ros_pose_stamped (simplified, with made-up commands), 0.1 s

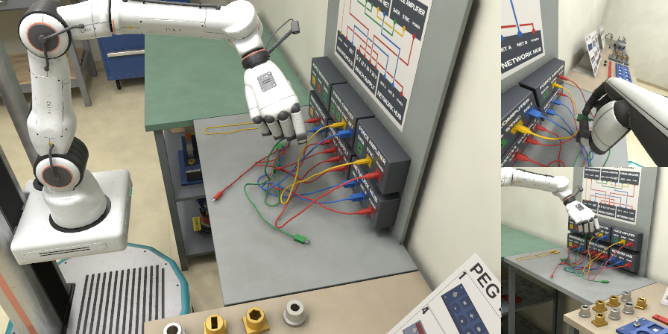R 658 -133 195, 35 2 -94, 2 -100 -2, 1, tips 23 51 155, 27 82 157, 9 64 89, -15 61 79, -31 60 71. Base. Camera 428 -953 775, 11 78 -62, 99 -16 -3
pose: {position: {x: 0.6581, y: -0.1333, z: 0.1950}, orientation: {x: -0.984, y: -0.006, z: -0.178, w: 0.010}}
gripper: {position: 0.0009}
thumb: {thumb_x: 0.0235, thumb_y: 0.0510, thumb_z: 0.1547}
index: {index_x: 0.0265, index_y: 0.0819, index_z: 0.1569}
middle: {middle_x: 0.0091, middle_y: 0.0645, middle_z: 0.0892}
ring: {ring_x: -0.0147, ring_y: 0.0613, ring_z: 0.0788}
little: {little_x: -0.0315, little_y: 0.0599, little_z: 0.0715}
base: {forward: 0.0000, left: 0.0000, turn_left: 0.000}

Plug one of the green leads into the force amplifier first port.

pose: {position: {x: 0.6887, y: -0.1658, z: 0.1895}, orientation: {x: -0.983, y: 0.028, z: -0.179, w: 0.003}}
gripper: {position: 0.0000}
thumb: {thumb_x: 0.0280, thumb_y: 0.0757, thumb_z: 0.1408}
index: {index_x: 0.0305, index_y: 0.0579, index_z: 0.1418}
middle: {middle_x: 0.0091, middle_y: 0.0644, middle_z: 0.0887}
ring: {ring_x: -0.0150, ring_y: 0.0618, ring_z: 0.0783}
little: {little_x: -0.0309, little_y: 0.0598, little_z: 0.0715}
base: {forward: 0.0001, left: 0.0000, turn_left: 0.000}
